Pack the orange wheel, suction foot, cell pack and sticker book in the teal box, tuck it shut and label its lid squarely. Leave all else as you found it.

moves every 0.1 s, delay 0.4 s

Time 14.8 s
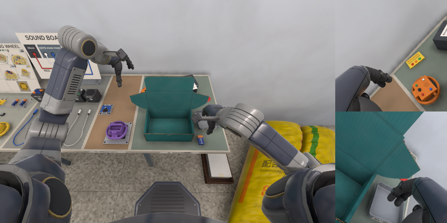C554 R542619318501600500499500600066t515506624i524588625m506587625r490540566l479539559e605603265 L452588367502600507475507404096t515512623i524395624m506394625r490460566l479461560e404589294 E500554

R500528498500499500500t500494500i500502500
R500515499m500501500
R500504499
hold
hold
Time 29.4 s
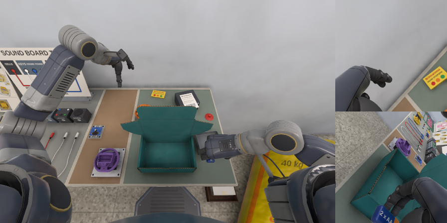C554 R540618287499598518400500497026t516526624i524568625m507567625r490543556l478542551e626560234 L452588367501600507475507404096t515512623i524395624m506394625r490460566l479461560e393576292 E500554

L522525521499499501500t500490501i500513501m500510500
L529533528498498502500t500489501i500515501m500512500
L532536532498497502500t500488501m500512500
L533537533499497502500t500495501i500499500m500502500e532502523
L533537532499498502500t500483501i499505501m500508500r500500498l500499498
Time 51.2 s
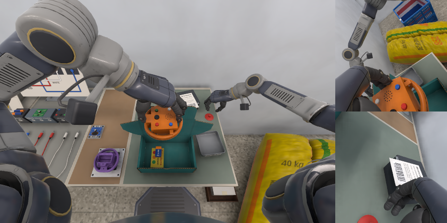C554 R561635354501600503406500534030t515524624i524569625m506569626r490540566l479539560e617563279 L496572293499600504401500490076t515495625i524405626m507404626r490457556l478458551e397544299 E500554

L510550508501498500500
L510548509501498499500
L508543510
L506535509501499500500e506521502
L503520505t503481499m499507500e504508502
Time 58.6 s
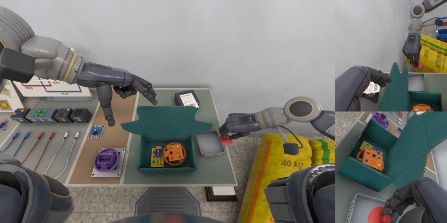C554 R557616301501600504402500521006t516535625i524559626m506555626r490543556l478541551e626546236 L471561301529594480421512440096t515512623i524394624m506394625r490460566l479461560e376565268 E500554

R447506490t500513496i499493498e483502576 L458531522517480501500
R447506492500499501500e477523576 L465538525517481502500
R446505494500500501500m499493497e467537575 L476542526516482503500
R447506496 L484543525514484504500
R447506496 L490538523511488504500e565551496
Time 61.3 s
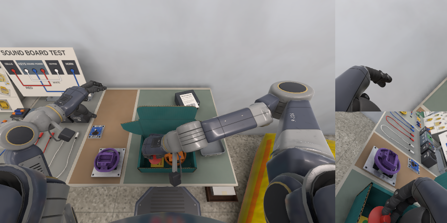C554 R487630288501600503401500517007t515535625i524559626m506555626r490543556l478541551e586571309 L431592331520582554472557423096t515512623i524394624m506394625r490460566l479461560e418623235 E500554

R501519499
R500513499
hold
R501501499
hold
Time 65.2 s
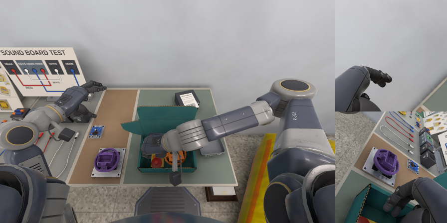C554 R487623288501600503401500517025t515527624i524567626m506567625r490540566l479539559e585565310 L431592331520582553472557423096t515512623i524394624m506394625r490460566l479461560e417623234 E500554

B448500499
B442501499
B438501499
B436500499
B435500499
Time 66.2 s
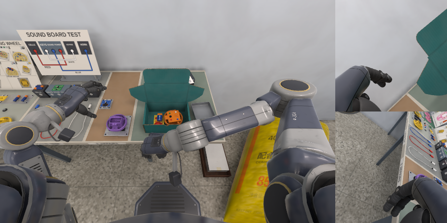C553 R487623288501600503401500517025t515527624i524567626m506567625r490540566l479539559e585565314 L431592331520582554472557423096t515512623i524394624m506394625r490460566l479461560e417623238 E500554

B466500499
B476500500
B487500500
hold
hold
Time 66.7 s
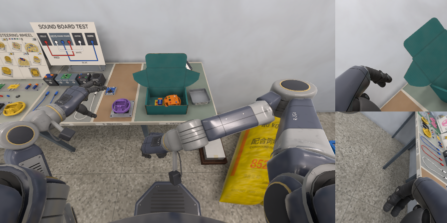C553 R487623288501600503402500517025t515527624i524567626m506567625r490540566l479539559e585565311 L431592331520582554472557423096t515512623i524394624m506394625r490460566l479461560e417623236 E500554

hold
hold
hold
hold
hold
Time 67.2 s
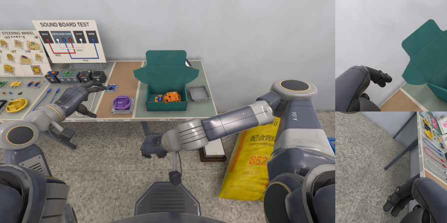C554 R487623288501600503402500517025t515527624i524567626m506567625r490540566l479539559e585565310 L431592331520582553472557423096t515512623i524394624m506394625r490460566l479461560e417623234 E500554

hold
L501500500
hold
hold
hold
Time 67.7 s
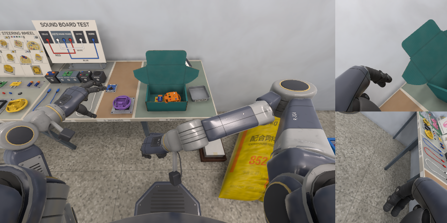C554 R487623288501600503401500517025t515527624i524567626m506567625r490540566l479539559e585565310 L431592331520582554472557423096t515512623i524394624m506394625r490460566l479461560e417623235 E500554

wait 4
R510492517502502507500t500494500i500506500m500506500 L510495509502500499500e502502511
R519485536503504514500t500485500i500515500m500514500 L519491521504500497500e501502519
R525483544504506520500t500478500i500522500m500522500 L526490527506500496500e498501519
R526484546506507523500t500478500i500522500m500522500 L527490529507500496500e498500517
R524486544508509524500 L527490530509499495500e501501517
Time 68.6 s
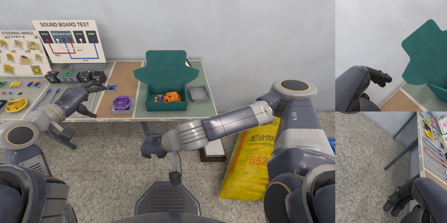C554 R488622291497600504402496518027t515526624i524568626m506568625r490540566l479539559e591564308 L433591333521581555473558424096t515512623i524394624m506394625r490460566l479461560e418624237 E500554

R521489541509511524500 L527491532510499494500
R519491538509513523500 L527492533511500493500
R517492536509514522500 L528493533512500493500
R515492533510515520500 L529494532513500492500
R513491531511517518500 L529494532513500492500
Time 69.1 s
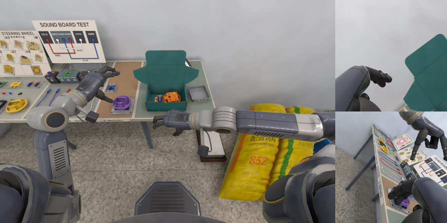C554 R500613319455586522419450531079t515500624i524594626m506594626r490540566l479539559e617564281 L448585352528569566479572434096t515512623i524394624m506394625r490460566l479461560e417624247 E500554

R512490531511519517500 L528495533513500493500
R511491530512520515500 L527496533513500493500
R510495531512521513500 L527498534512500493500
R509498533512521512500 L526500534511500493500
R509503535513522511500e443543485 L523503533510500494500
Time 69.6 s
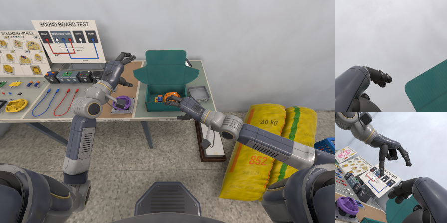C554 R507607337440562551451421538080t515500624i524594626m506595625r490540566l479539559e614594258 L463582369536551578488586450096t515512623i524394624m506394625r490460566l479461560e420624257 E500554

R509508536513522509500e445533495 L519505531509500495500
R508513533512519507500e451525504 L513507526506500497500
R507516530511517505500e458517511 L509508521504500498500
R505520523508512504500e471510513 L505508517503500498500
R502523513504506502500e486503512 L502509514
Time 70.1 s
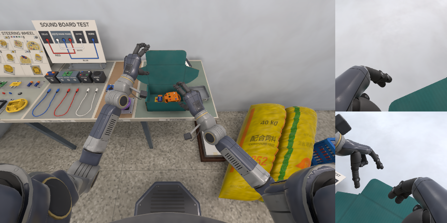C554 R514607357458533584484406529080t515500624i524594626m506595625r490540566l479539559e586622245 L477582389542531586498594467096t515512623i524394624m506394625r490460566l479461560e424621272 E500554

R501516506501503501500e495501509 L500507508
L500503502
hold
R500499499
hold
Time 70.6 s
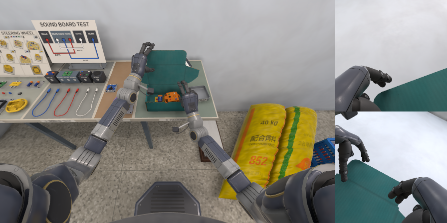C554 R516617369473520594495402520080t515500624i524594626m506595625r490540566l479539559e573627250 L480587398543526587501596471096t515512623i524394624m506394625r490460566l479461560e423616279 E500554

hold
hold
hold
R501503498 L500506499
R501506498 L501512499
R501507499 L500512498
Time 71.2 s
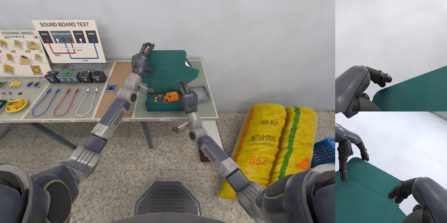C554 R516617369473521594495402520080t515500624i524594626m506595625r490540566l479539559e573627251 L480587398543526587501596471096t515512623i524394624m506394625r490460566l479461560e423616279 E500554

R501507499 L500510496
R501505499500499499500 L500510494
R500503500t499495500 L501511493i499505502
R500502501500500500500 L501511492i499508503
Rt498492499 L500511491i498512504
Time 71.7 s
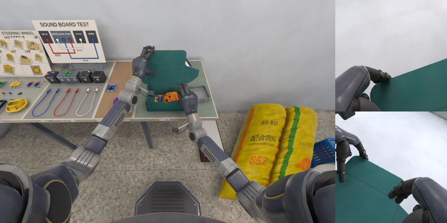C554 R517620369473520594495402520076t516503625i524594626m506595625r490540566l479539559e573627251 L480591397543525587501596472096t515512623i524390622m506394625r490460566l479461560e423617278 E500554

Rt498492499 L500511490i498514505
Rt498491498 L501510490i497517507
Rt498490498 L501510490i497518507m500503501
Rt498489498 L501509490i497521507m500504501
Rt498488498 L501510490i497523507m500504501
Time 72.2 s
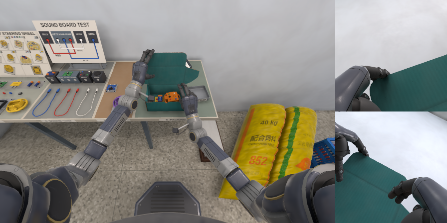C553 R517620370473520594495402520076t516504625i524594626m506595625r490540566l479539559e573626252 L480593393543524587501596473096t515512623i525385620m506391625r490460566l479461560e423620274 E500554

L501511490i497523507m500504501
Rt498488498 L501512490i497523507
Rt498487497 L501512489496500501500i497524507
Rt498487497 L501514486492500501500i496525507m500501500
Rt498487497 L501517485487501500500m500499500
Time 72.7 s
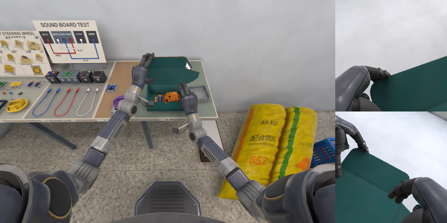C553 R517620370473520594495402519077t515503625i524594626m506595625r490540566l479539559e573626253 L480594385543524587501596473096t515512623i525388622m506395625r490460566l479461560e423622268 E500554

Rt498486497 L501519486484502500500i496523506
L501517487485503499500m500498499
Rt498486497 L500512486486503499500i499507501
L500509487486503499500i500501500m500499500
Rt498485496 L500509490486503498500i500497499
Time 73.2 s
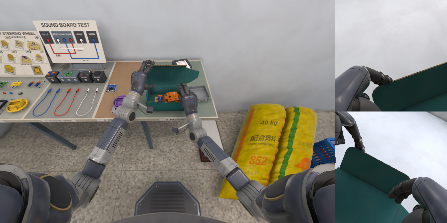C553 R517619370473520594495402519078t515501625i524594626m506595625r490540566l479539559e574626252 L480599376544537581501591458096t515512623i522408628m506395626r490460566l479461560e426626258 E500554

L500510493487503498500i500494499
L500511495488503498500i501491498
Rt498484496 L500511497489503497500i501491498
Rt498485496 L500511499489503497500i501493498
Rt498486496 L500510501489503497500i500493498
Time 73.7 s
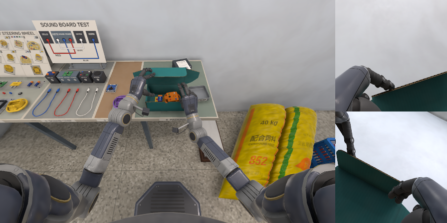C553 R517619370473520594495402519079t515501624i524594626m506595625r490540566l479539559e574626252 L480605370550552569501579439096t515512623i522407628m506394626r490460566l479461560e427627253 E500554

Rt498488496 L500509503491503497500
L500507505493503497500i500497499m499506501
L501506504494502498500m498507501
Rt499487497 L501504503496502499500i501499500m498508501
L501503501497501500500m498509501
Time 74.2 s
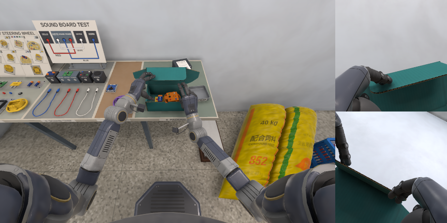C553 R517619370473520594495402519078t515502624i524594626m506595625r490540566l479539559e574626252 L480610369557561556502567425096t515512623i523395625m508389624r490460566l479461560e423625255 E500554

Lm498509502
hold
Rt498486497 Lm498507502
Lm498506501
hold
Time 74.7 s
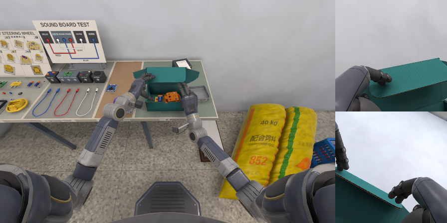C553 R517619370473520594495402520077t516503623i524594626m506595625r490540566l479539559e573626252 L480611370559563551502562422096t515512623i524394624m507393625r490460566l479461560e421624257 E500554

L501501501m498505501
L496501500t500489501i500508501m499508500
L483500496t500489502m500511500e486495493
R501501500 L468497494501499500500i500507501m500505500
R504487499 L456491495503495502500i500505500m500505500
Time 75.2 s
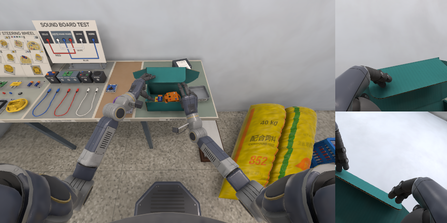C553 R517619370473520594495402520077t516503623i524594626m506595625r490540566l479539559e573626252 L480611370559563551501562422096t515512623i524394624m506395625r490460566l479461560e421624258 E500554

R512474502 L454485500506490504500t500493500i500503500m499501500l500500499
R528467511t499499501 L465478511511485506500t500485501i499506501m500506500r500499498l501500498
R541469521500500500500t501508503 L475476522514483509500t500501500i500501500m500501500r500500501l501500500
R547477530499500500500t501510504 L481481529516486510500r500500501
R546484536498500500500t501506502e536477530 L481488533519489511500t500508499l500500501
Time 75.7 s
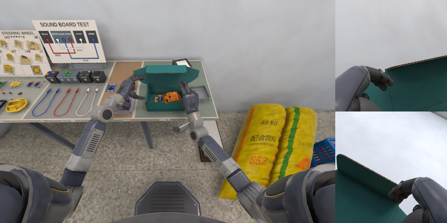C554 R521612370473521594495402520090t514490621i524594626m506595625r490540566l479539559e575626250 L460607370550561561507568427078t515498625i524405625m506405625r490460566l478461560e416623250 E500554

R542488540497500500500t500503501 L479494536522494512500
R536489541496500500500 L481499538522498511500
R524491541497500500500 L485502538519500509500
R512494538498501500500 L496502534514501506500
R499498528 L506500526508500503500
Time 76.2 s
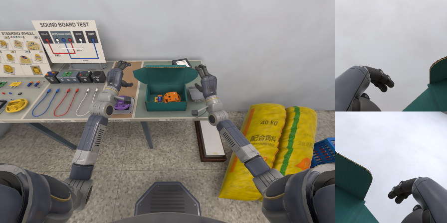C554 R544601390472525593494403524081t515499624i524594626m506595625r490540566l479539559e591616264 L447599389526542587503590456079t515500624i524406625m507406625r490460566l479461560e417622258 E500554

R491500517 L511499516504500501500
R492500506 L507499505
R497499500500500500500
hold
hold
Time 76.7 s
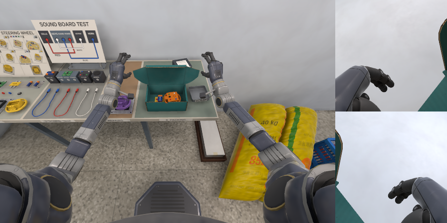C554 R547599406473527592495404527080t515499625i524594626m506595625r490540566l479539559e592607280 L448599403524527593495596473080t515500624i524406625m507406625r490460566l479461560e412614274 E500554

R495501499 L505500501
R491501499 L509500501
R491500498 L508500498
R494499495 L506499495
R496499492 L505499492
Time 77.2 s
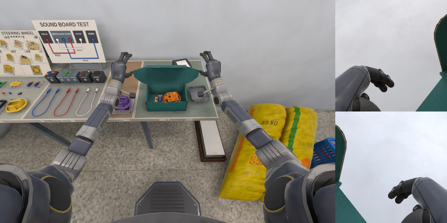C554 R546599406473528592495404527080t515499625i524594626m506595625r490540566l479539559e591607281 L449599404524527593496596473080t515500624i524406625m507406625r490460566l479461560e413614275 E500554

R496499490t503500500 L505499490
R496499488 L505499488t504500500
R496499487t505500500e501504492 L504499487t506500501
R495500487t507500501 L505500487t507500501
R494500486500499500500t507501501 L506500486500501500500t508500501
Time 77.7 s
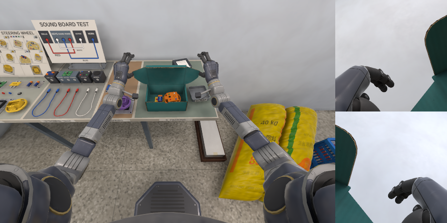C554 R543600404473528592494404527080t511499624i524594626m506595625r490540566l479539559e590609279 L451599401523527593495596473080t511501624i524406625m507406625r490460566l479461560e415616273 E500554

R493501485500494500500t509501501 L507500486499506500500t509499501
R492502485499489500500t510502501 L508502486499511500500t510498501
R491502486499488499500 L510502486499513500500t511498501
R489502487498488500500t509502500 L511502487498512500500t510498500
R486502488498487500500 L513502489498512501500
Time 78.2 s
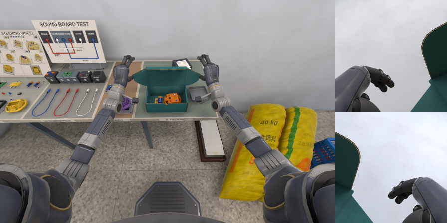C554 R542600397470528591493404527081t511498624i524594626m506595625r490540566l479539559e593610274 L453599395526528592493596473081t511502624i524406625m507406625r490460566l479461560e413617268 E500554

R485502489498486499500 L515501490498514501500
R485502491497486498500t503500500 L515502491497515502500
R485502493497485497500t501499500 L514502493497515503500t501500500
R484502495497484497500t500499500 L514502496496516503500t500501500
R484501497496483496500t500499500 L515502498495517503500t499501500
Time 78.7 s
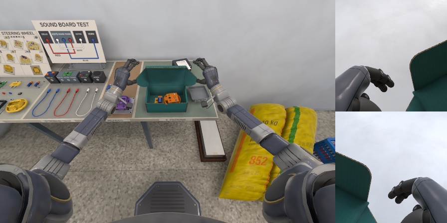C554 R536601390450531581484405527079t519501624i524594626m506595625r490540566l479539559e603598277 L460601388547531583485595473079t520500624i524406625m507406625r490460566l479461560e399607270 E500554

R484501500495482495500t499499500 L516501501495518504500t499501500
R485501503494482495500 L516501503494518505500t499501500
R486501505494483496500t499500500e481468533 L514501505494517504500t499500500
R488500505494485497500 L512500505494515503500t499500500
R493499502496491498500 L507499503496509502500
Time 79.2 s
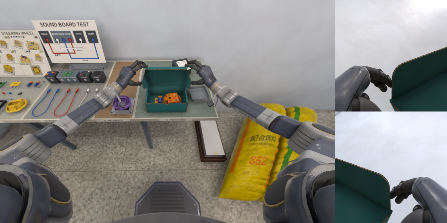C554 R526603388431541559468409526080t518499624i524594626m506595625r490540566l479539559e606580289 L469602386567541561469591472080t518501624i524406625m507406625r490460566l479461560e392588283 E500554

R497500500t499502501i500499500 L503499500t499499500i500501500
hold
Lt499498501
R499500499500500500500t499503500m500499500 L500500499500500500500
R498500500497497498500t499509501i500496501m500496500r500500499l500500499 L501501500497502502500t500497501
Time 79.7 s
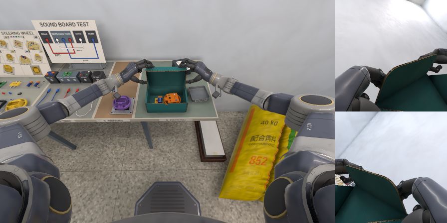C554 R522603389422550539458413526082t516498624i524595626m506595625r490540566l479539559e599569300 L474603387576549542459587472082t516502624i524405625m507406625r490460566l479461560e396576294 E500554

R497500501495495497500t500517501i500493501m500492500r500500497l501500497 L502501501495505504500
R497500501494494496500t501519501i500491501m500492500 L503500502494506504500t500497500
R497502499495494496500t501510500i500495500m500497499r500500497 L503501500494506503500t500498500
R497505493501497497500t500499500i500498500m500499500r500500497l501500498 L502503494501504502500
R497507487509499498500t500496499l500500498 L501505487509501501500
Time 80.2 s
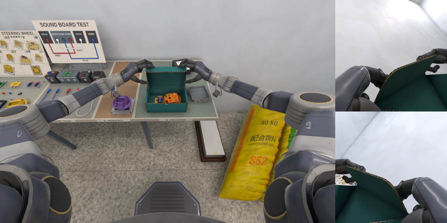C554 R521604389422553534455415528075t514503625i524594626m506591625r490540565l479539558e597567302 L474603387576553537455584470081t515501625i524405625m507406625r490460566l479461560e397573296 E500554

R498509483513500499500t500495500i500499500m500499501r500500497l500501498 L500506483513500500500t501499500
R498511483513500500500t501496500i500500499m500500501r499501498 L501508483514500500500t502499500
R498512483512499501500t501496500i500501500 L501509484513500499500
R498513483512499500500i500501500r500501501l500500501 L501510484512501499500t503499500
R498513484512499500500t502498500m500499500r500500502l500500502 L501511485511501499500
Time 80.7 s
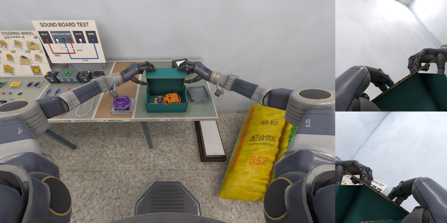C554 R521605385423553534450415519069t514507625i524591626m506591625r491540560l479539555e599568301 L475606383576554536450584479080t513500625i524406625m507405625r490460566l479461560e396574295 E500554

R498514484511499501500t502498500r500500503 L501512485511501499500t503500500m500501500
R499516486511499501500i500501500l500500502 L501513486512502499500t503499500
R499516487512498500500m501498500r500500502 L500514487512502500500
R499514490511498500500l501500502e494511500 L500512490510502500500t503499500m499502500
R498511493508499500500t502502500i500499500 L500509493508501500500t503499501e505506501
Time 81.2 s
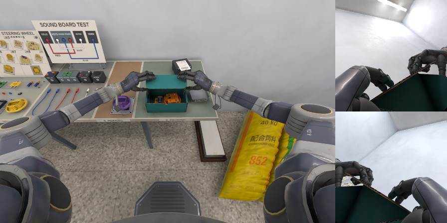C554 R520611377421543544452412499077t514502625i524593625m506594625r490541561l479540556e601577295 L475611376577543547451587500080t514501624i524406625m507405625r490460566l479461560e395584289 E500554

R498507496504500499500t502503500i500497500m500496500l501500500 L501505496
Rt502504500r500500499l500500498 L500502499501500500500m500502501
R499502499500500499500t502502500i500498500r500500498
Ri500499500m500497500l500500499
Rt502500500r499500500 L498498500t501504500i500495500m500498500
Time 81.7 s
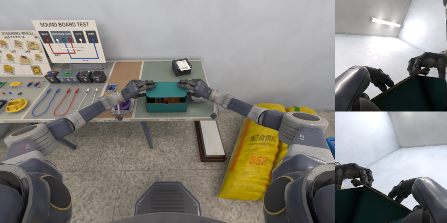C554 R520616372420534549453413483078t514502625i524594625m506595625r490541563l479540558e600583294 L475616371578534552451586516081t515501624i524406625m506405625r490460566l479461560e396590287 E500554

Rt501500500r500500501l500500501 L487491498498498500500t501511498i500488499m500489500
Rr500500502 L476484496497494500500t501513497i500490499m500487500
Rt501500500i500499500m500498501l500500502 L477482494494486500500t500510497m500491499
L485485493491479499500t499503500i500499500
Rt501500500r500500501 L493486493489477499500t498499501m500501500
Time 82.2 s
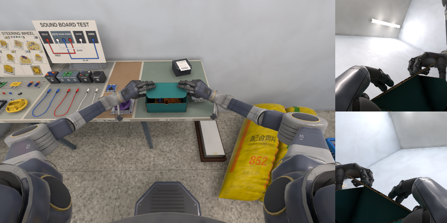C554 R520616372420534549453414482078t515502624i524594625m506595625r490541562l479540556e600583294 L473615371577535553451586515090t516505624i524400625m506402626r490460566l479461560e395589286 E500554

Ri500499500 L497486494488477499500
L500485495488477499500
L503485495486477499500
Rr500500501 L506486496484479500500
L509487498483481500500
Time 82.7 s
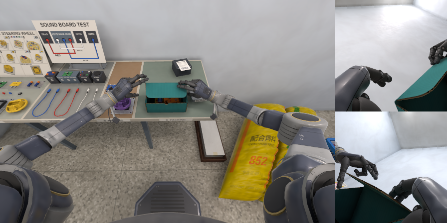C554 R520616372420534549453414482079t515501624i524595625m506595625r490541564l478540558e600583294 L465607369555545570453586481096t515513623i524394624m506393625r490460566l479461560e385591265 E500554

L511490500481482500500
L511494501479484500500
L511498503477486501500
L511500504476487500500
L510501506476489500500
